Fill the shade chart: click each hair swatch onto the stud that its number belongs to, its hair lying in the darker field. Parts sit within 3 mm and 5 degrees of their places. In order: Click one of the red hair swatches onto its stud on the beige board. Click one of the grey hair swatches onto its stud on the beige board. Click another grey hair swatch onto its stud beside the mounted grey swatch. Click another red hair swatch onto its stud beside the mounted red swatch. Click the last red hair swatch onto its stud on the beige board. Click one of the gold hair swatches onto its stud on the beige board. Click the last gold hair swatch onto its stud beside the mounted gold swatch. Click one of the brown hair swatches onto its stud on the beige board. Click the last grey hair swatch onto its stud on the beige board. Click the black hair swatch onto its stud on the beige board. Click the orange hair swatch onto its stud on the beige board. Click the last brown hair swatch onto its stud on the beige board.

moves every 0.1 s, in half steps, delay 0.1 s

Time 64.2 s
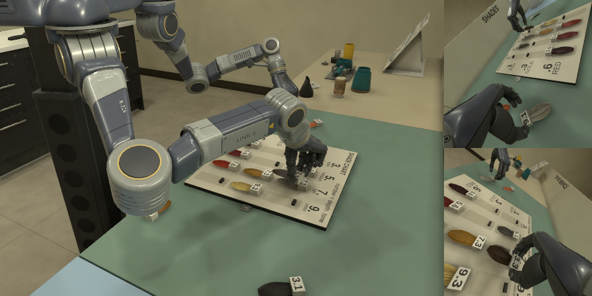C529 R544615427500600500566500575027t515525624i524567625m507567625r490543556l478542551e466572356 L551622536500600499461500592046t515484624i524423625m506423626r490459566l478461559e472597563

R505498632500484500500e581494562
R503500630501482498500e576492568 L498500499501502498500
R502502619501484498500e566494571 L498498499
R503506606503486500500e555498569
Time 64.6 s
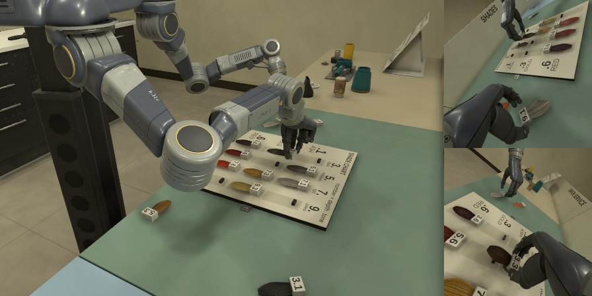C529 R545616456500600499556501583027t515525624i524567625m507567625r490543555l478542551e484571370 L551623536500600500462500593046t515484624i524423625m506423626r490459566l478461559e472597563

R502510582503490500500
R499512557501492498500
R497510531
R498504512
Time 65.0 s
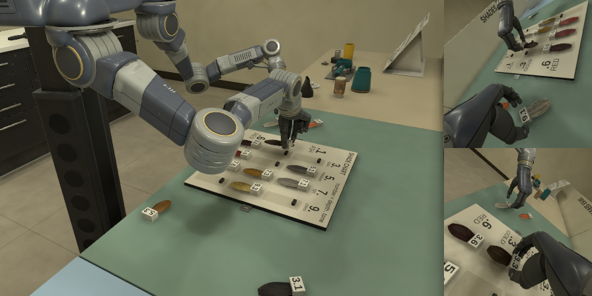C529 R546618473500600500550500587027t515525624i524567625m507567625r490543555l478542551e493571383 L551623536500600500462500593046t515484624i524423625m506423626r490459566l478461559e472597563

R497500503
hold
hold
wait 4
R498500496 L498498496
